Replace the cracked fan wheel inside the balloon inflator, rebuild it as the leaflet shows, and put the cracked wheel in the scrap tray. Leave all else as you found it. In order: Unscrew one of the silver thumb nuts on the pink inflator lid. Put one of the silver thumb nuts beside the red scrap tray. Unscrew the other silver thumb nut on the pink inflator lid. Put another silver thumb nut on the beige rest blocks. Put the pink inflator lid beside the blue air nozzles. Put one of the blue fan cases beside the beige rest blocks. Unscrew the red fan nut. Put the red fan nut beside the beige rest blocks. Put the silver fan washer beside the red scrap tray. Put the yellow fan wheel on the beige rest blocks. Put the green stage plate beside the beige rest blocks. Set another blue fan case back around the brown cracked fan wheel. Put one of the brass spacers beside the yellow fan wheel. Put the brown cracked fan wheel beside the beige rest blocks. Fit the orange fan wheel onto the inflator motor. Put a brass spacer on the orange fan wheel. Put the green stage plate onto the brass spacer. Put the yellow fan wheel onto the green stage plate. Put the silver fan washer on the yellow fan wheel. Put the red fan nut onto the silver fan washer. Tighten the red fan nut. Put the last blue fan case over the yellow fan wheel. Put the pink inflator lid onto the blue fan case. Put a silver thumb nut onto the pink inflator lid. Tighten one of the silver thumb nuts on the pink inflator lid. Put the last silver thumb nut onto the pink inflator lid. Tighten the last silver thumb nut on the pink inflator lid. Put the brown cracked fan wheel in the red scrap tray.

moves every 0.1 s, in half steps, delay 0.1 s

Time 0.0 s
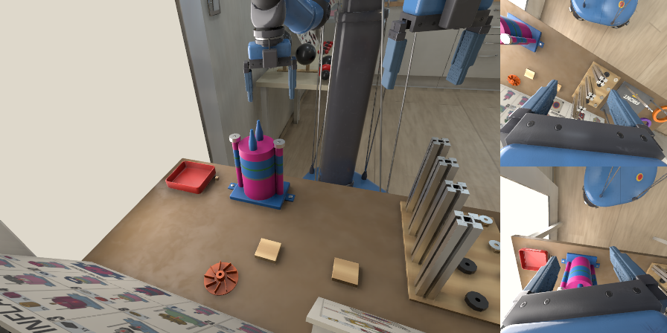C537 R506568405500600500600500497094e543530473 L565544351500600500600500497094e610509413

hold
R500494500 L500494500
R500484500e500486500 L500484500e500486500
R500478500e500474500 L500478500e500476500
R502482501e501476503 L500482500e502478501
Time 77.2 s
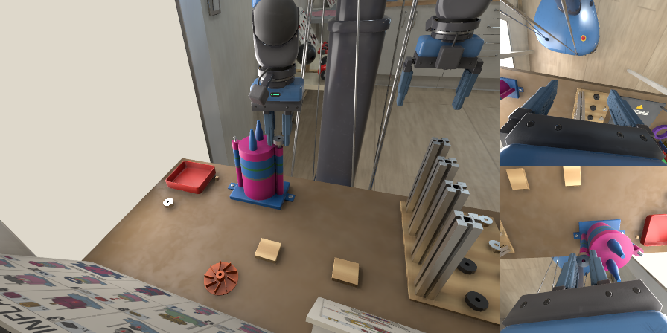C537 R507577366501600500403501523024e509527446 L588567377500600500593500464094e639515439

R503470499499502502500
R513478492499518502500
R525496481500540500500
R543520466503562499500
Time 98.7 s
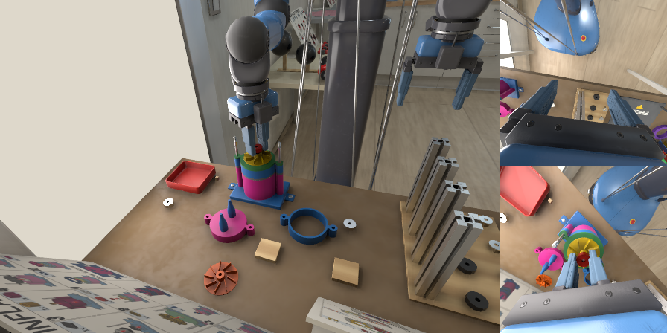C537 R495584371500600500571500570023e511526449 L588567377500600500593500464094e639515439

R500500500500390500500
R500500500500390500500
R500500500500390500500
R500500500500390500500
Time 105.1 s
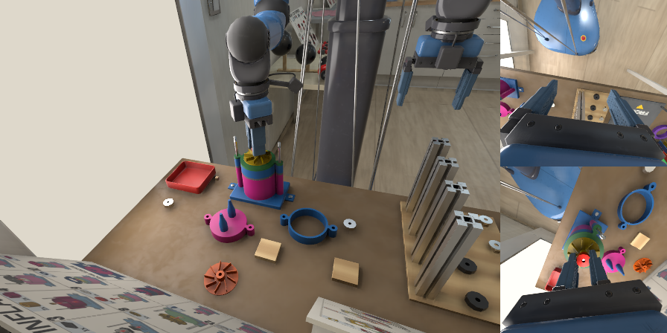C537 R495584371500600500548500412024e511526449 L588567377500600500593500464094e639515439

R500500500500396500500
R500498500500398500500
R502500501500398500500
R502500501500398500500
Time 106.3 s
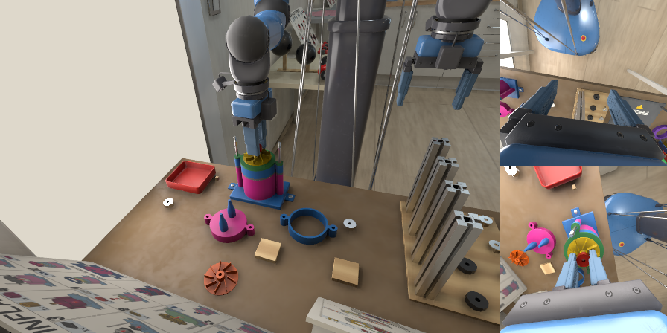C537 R495584371500600499528501596024e511526450 L588567377500600500593500464094e639515439

R500500500502398501500
R499498502500396500500
R499498502500396500500
R500500500502398501500
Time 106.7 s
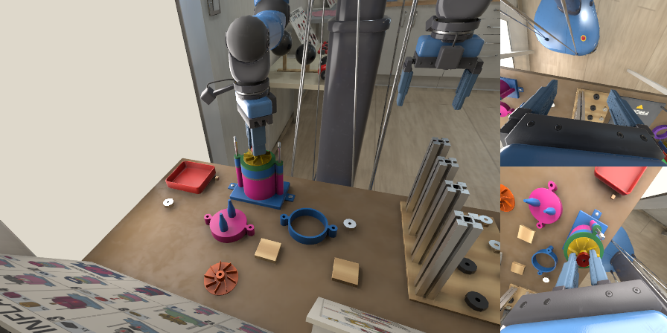C537 R495584371500600499452501588024e511526450 L588567377500600500593500464094e639515439

R500500500502398501500
R499498502500404500515
R499500502500440500509
hold
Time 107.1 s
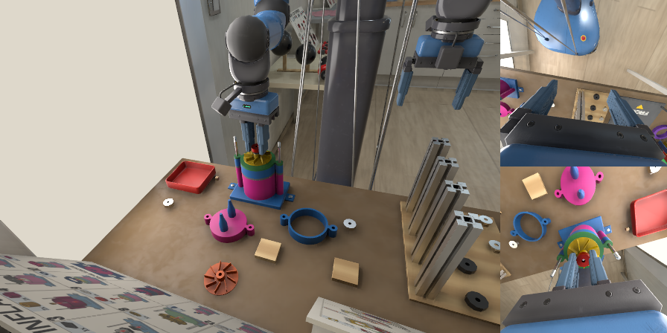C537 R495584371500600500409500541031e511526449 L588567377500600500593500464094e639515439

R500498500
R500498500500500500500
hold
R500500500500508500500
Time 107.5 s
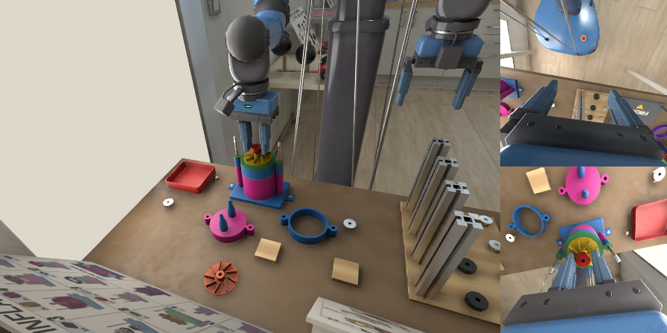C537 R495584371500600500408500540033e511526449 L588567377500600500593500464094e639515439

R500500500500544500500
R500500500500582500500
R500500500500600500500
R500500500500602500500
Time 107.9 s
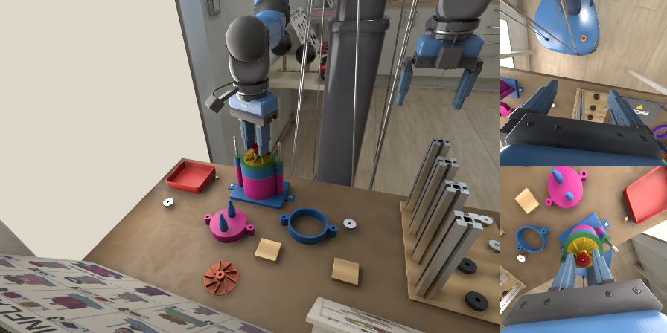C537 R495584371500600500440500580033e511526449 L588567377500600500593500464094e639515439

R500500500500602500500
R500500500500604500500
R500498500500604500500
R500498500500602500500
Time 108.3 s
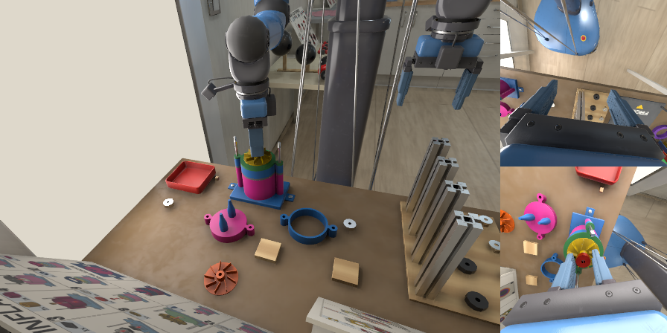C537 R495584371500600500524500597033e511526449 L588567377500600500593500464094e639515439

R500500500500602500500
R500500500500602500500
R500500500500604500500
R500500500501604498500
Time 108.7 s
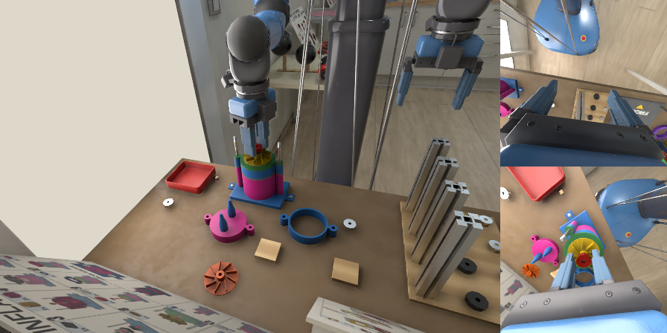C537 R495584371500600500586500551033e511526449 L588567377500600500593500464094e639515439

R500500500501602498500
R500498500500602500500
R500498500500602500500
R500500500500604500500
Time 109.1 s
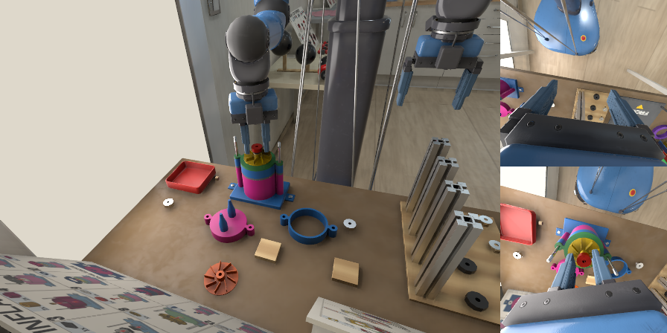C537 R495584371500600500599500486033e511526449 L588567377500600500593500464094e639515439

R500500500500604500500
R500500500500602500500
R500500500500602500500
R500500500500604500500
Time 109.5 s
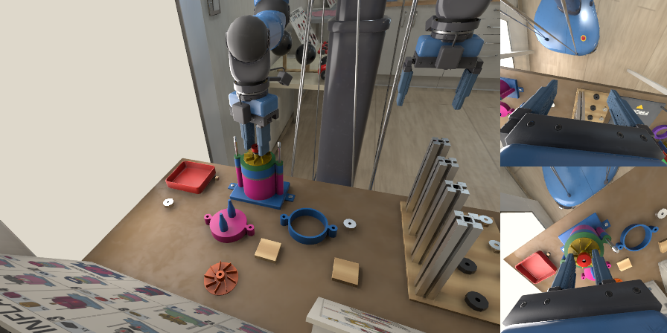C537 R495584371500600500560500420033e511526449 L588567377500600500593500464094e639515439

R500500500500602500500
R500500500500602500500
R500498500500604500500
R500498500500602500500
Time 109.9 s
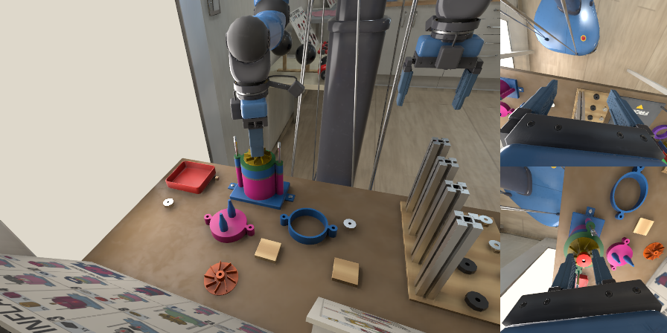C537 R495584371500600500485500401033e511526449 L588567377500600500593500464094e639515439

R500500500498602499500
R500500500498604499500
R502500501500602500500
R500500500500594500500
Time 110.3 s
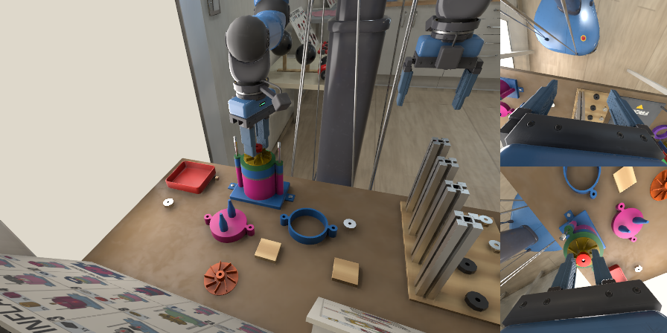C537 R495584371500600500420500440033e511526449 L588567377500600500593500464094e639515439

R500500500500560500500
hold
hold
R500498500500500500487
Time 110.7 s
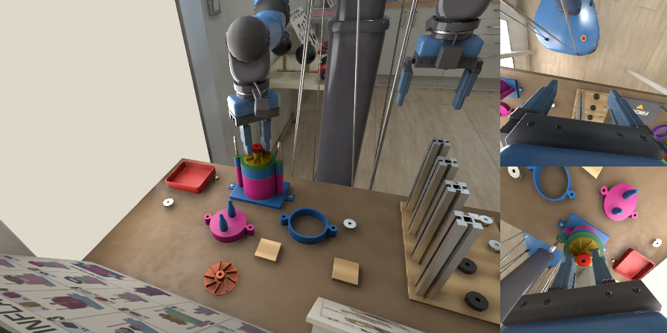C537 R495584371500600500407500464033e511526449 L588567377500600500593500464094e639515439

hold
R500500500
hold
hold
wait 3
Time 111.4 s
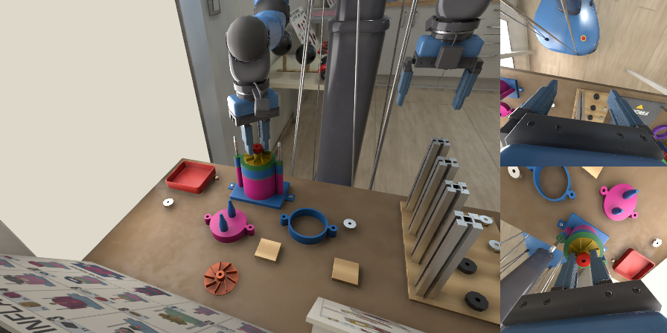C537 R495584371500600500407500463024e511526449 L588567377500600500593500464094e639515439

hold
hold
R500500500500456500500
R500500500500412500500
R500498500500398500500
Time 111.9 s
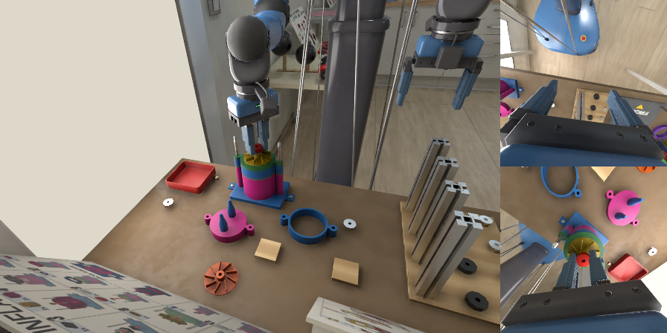C537 R495584371500600500424500435024e511526449 L588567377500600500593500464094e639515439

R500500500500398500500
R500500500500398500500
R500498500500396500500
R500498500500396500500
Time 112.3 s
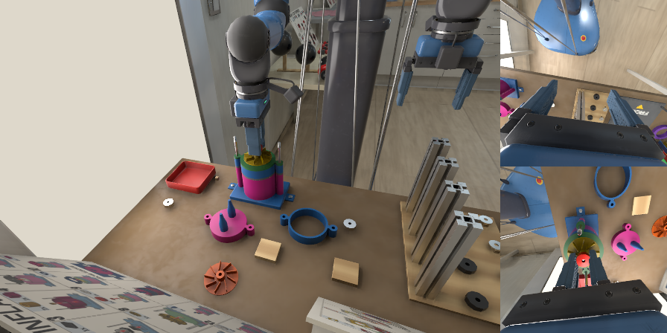C537 R495584371500600500491500400024e511526449 L588567377500600500593500464094e639515439

R500500500500398500500
R500500500500398500500
R500500500500396500500
R500500500500396500500
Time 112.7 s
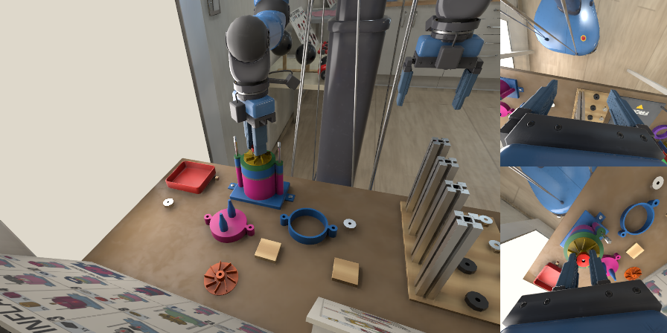C537 R495584371500600500564500423024e511526449 L588567377500600500593500464094e639515439

R500498500500398500500
R499500502500398500500
R499500502500396500500
R500500500500396500500
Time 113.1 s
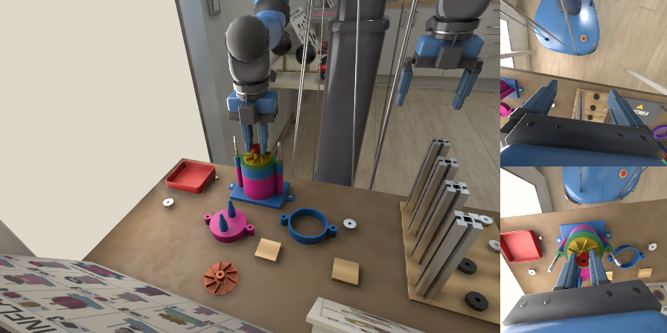C537 R495584371500600500600499491024e511526449 L588567377500600500593500464094e639515439

R500500500502396501500
R500500500499398502500
R499500502500398500500
R499500502500398500500
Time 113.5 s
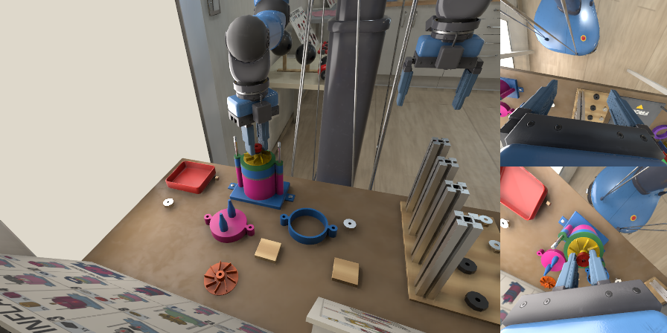C537 R495584371500600500577500564024e511526449 L588567377500600500593500464094e639515439

R500500500500396500500
R500500500499396502500
R500500500499396502500
R500498500500398500500
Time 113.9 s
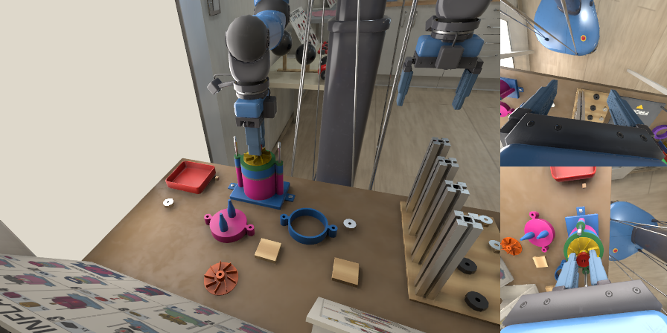C537 R495584371500600500509500600024e511526449 L588567377500600500593500464094e639515439

R500498500500398500500
R500500500500396500500
R500500500500396500500
R499500502500396500500
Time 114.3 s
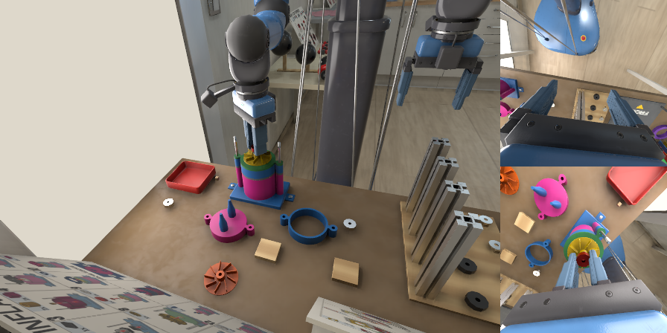C537 R495584371500600500436500577024e511526449 L588567377500600500593500464094e639515439

R499500502500404500515
R500500500500442500509
R500500500500480500500
hold
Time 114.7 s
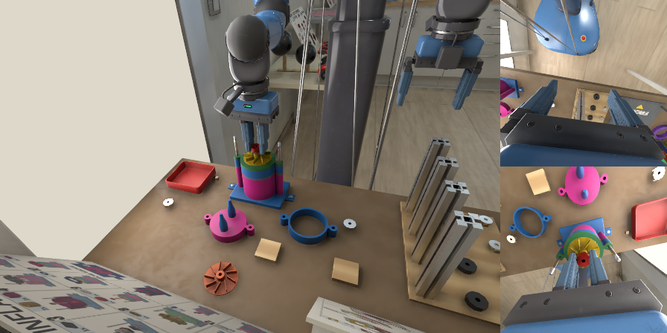C537 R495584371500600500408500540032e511526449 L588567377500600500593500464094e639515439

hold
hold
R500498500500508500500
R500498500500544500500
R500500500500582500500
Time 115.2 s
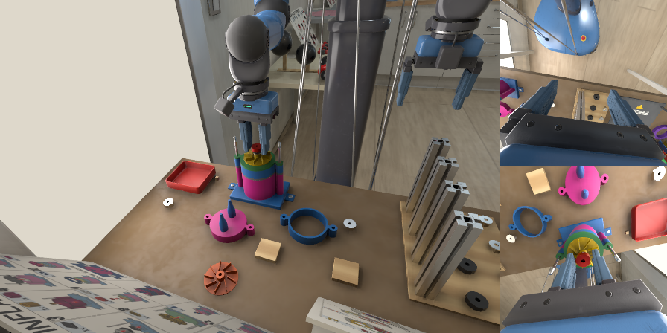C537 R495584371500600500411500546033e511526449 L588567377500600500593500464094e639515439

R500500500500600500500
R500500500500602500500
R500500500500602500500
R500500500500602500500
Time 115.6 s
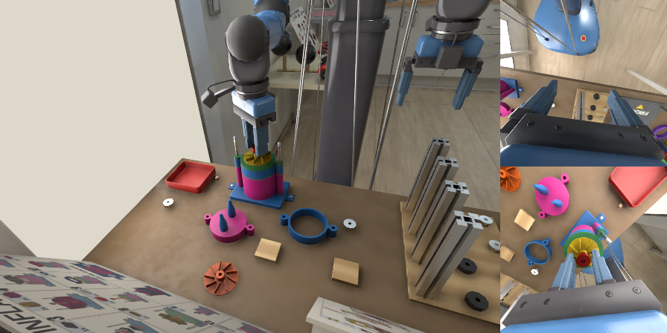C537 R495584371500600500466500594033e511526449 L588567377500600500593500464094e639515439

R500498500500602500500
R500498500500604500500
R500500500500604500500
R500500500500602500500
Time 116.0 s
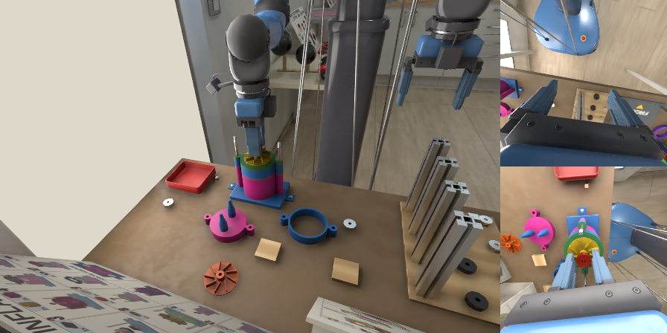C537 R495584371500600500543501590033e511526449 L588567377500600500593500464094e639515439

R500500500501602498500
R500500500501604498500
R500500500500604500500
R500500500500602500500
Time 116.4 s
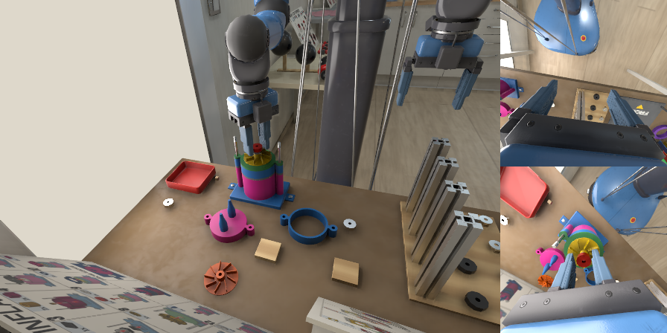C537 R495584371500600500594500534033e511526449 L588567377500600500593500464094e639515439

R500498500500602500500
R500498500500602500500
R500500500500602500500
R500500500500602500500
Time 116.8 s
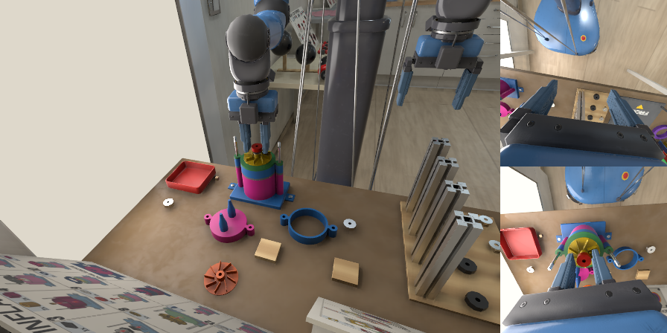C537 R495584371500600500591500458033e511526449 L588567377500600500593500464094e639515439

R500500500500604500500
R500500500500604500500
R500500500500604500500
R500500500500602500500
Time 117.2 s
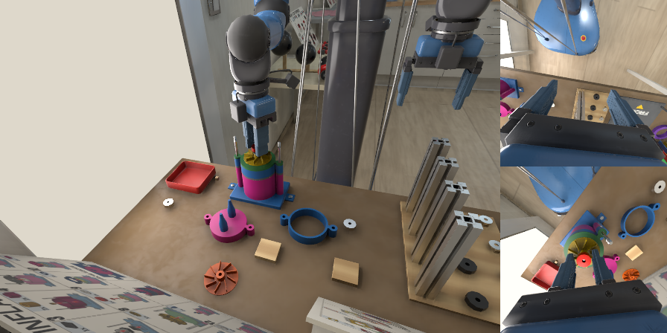C537 R495584371500600500534500406033e511526449 L588567377500600500593500464094e639515439

R500500500498602499500
R500498500498604499500
R499498502500602500500
R500500500500602500500
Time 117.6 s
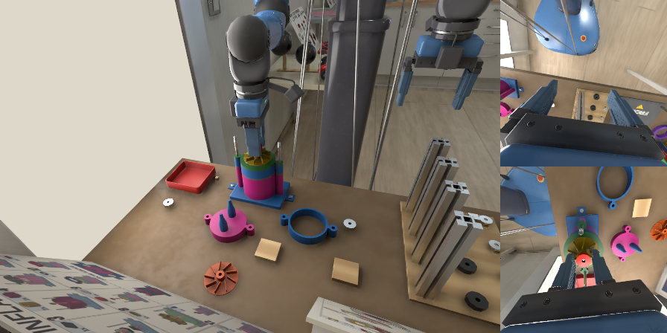C537 R495584371500600500457500410033e511526449 L588567377500600500593500464094e639515439

R500500500500604500500
R502500501500596500500
R500500500500560500500
hold
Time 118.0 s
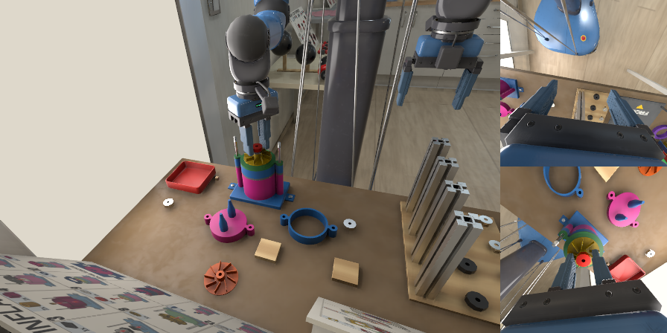C537 R495584371500600500408500460033e511526449 L588567377500600500593500464094e639515439

hold
R500498500500500500487
hold
hold
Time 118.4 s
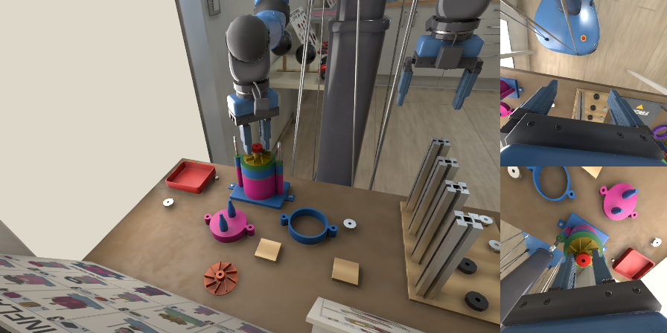C537 R495584371500600500407500464027e511526449 L588567377500600500593500464094e639515439

hold
hold
hold
R500500500500456500500
R500500500500412500500
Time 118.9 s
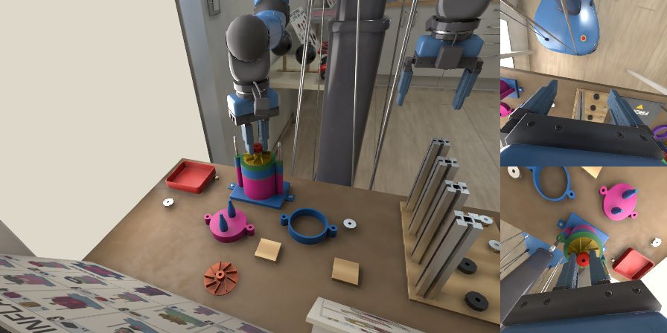C537 R495584371500600500412500452024e511526449 L588567377500600500593500464094e639515439

R500500500500398500500
R502500501500398500500
R502500501500396500500
R500500500501396498500
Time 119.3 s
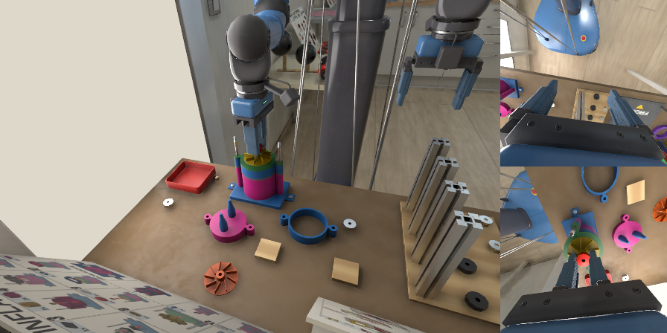C537 R495584371499600500472499404024e511526449 L588567377500600500593500464094e639515439

R500500500501398498500
R500500500500398500500
R501500503500396500500
R501500503500396500500
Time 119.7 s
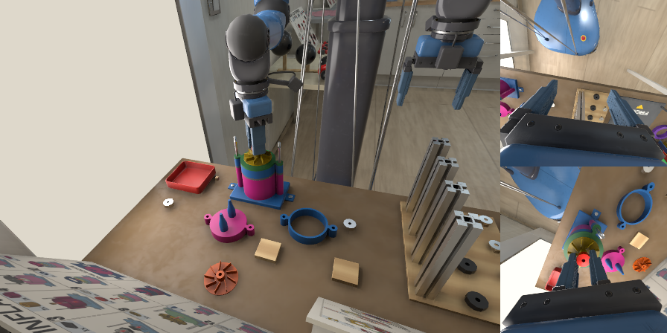C537 R495584371500600499548499412024e511526450 L588567377500600500593500464094e639515439

R500500500502396501500
R500500500502396501500
R499500502502398501500
R499500502500398500500
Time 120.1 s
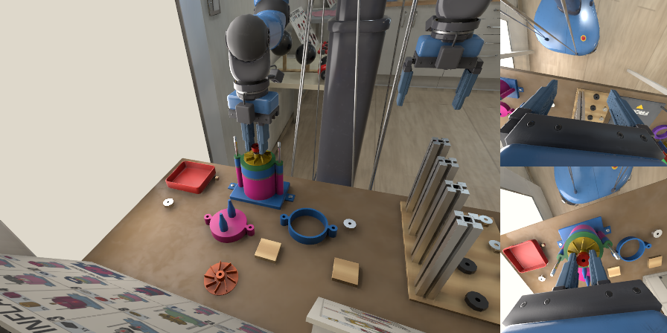C537 R495584371500600500596500472024e511526449 L588567377500600500593500464094e639515439

R499500502500396500500
R500500500502396501500
R500500500502398501500
R499500502500398500500
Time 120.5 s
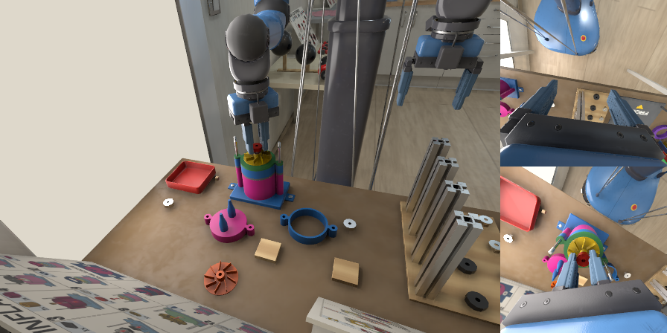C537 R495583371500600500588500548024e511526449 L588567377500600500593500464094e639515439

R499500502500398500500
R500500500500396500500
R500500500500396500500
R500500500499398502500
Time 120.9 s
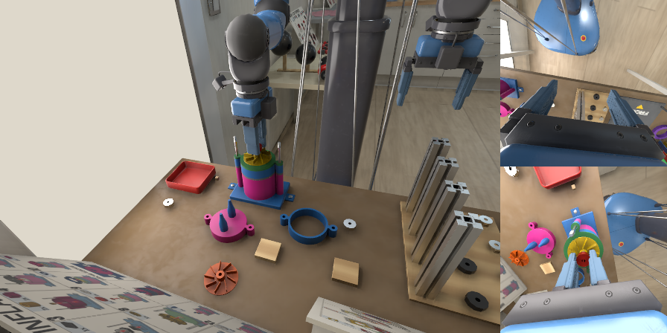C537 R495583371500600500528500596024e511526449 L588567377500600500593500464094e639515439

R500500500499396502500
R500500500500396500500
R500500500500398500500
R500500500500398500500
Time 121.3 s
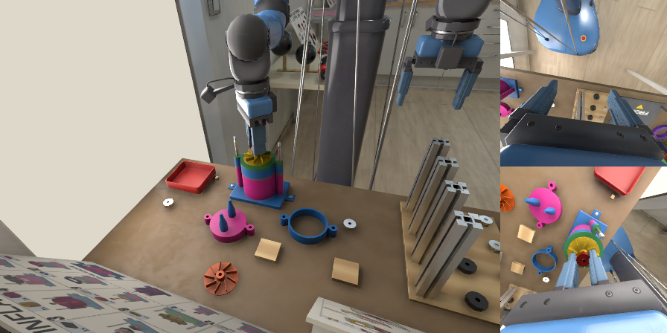C537 R495583371500600500452500588024e511526449 L588567377500600500593500464094e639515439

R500500500500396500500
R500500500500404500515
R500500500500442500509
R500500500500478500500
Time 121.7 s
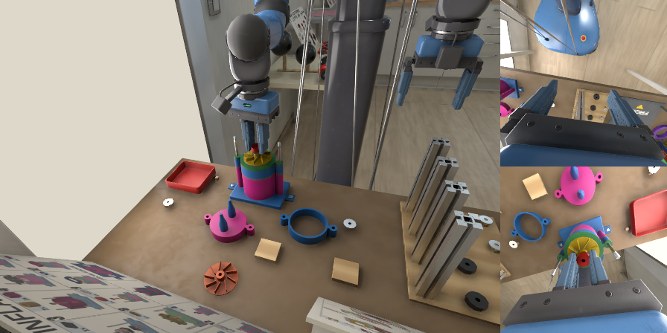C537 R495583371500600500409500541025e511526449 L588567377500600500593500464094e639515439

hold
R500500500500508500500
R500500500500546500500
R500500500500584500500
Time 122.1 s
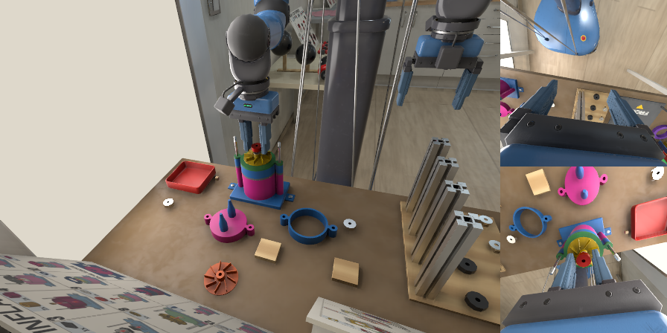C537 R495584371500600500415500552033e511526449 L588567377500600500593500464094e639515439

R500500500500600500500
R500498500500602500500
R500498500500602500500
R500500500500602500500
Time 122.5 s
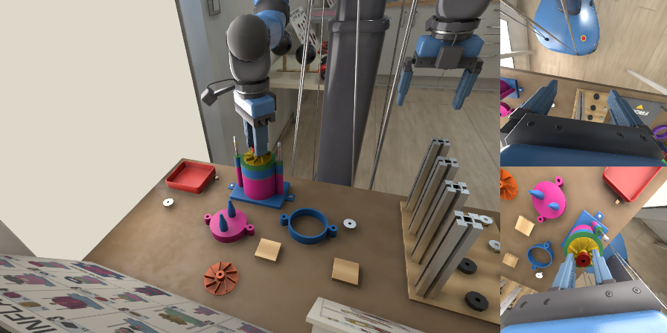C537 R495583371500600500475500597033e511526449 L588567377500600500593500464094e639515439

R500500500500602500500
R500500500500604500500
R500500500500604500500
R500500500500602500500
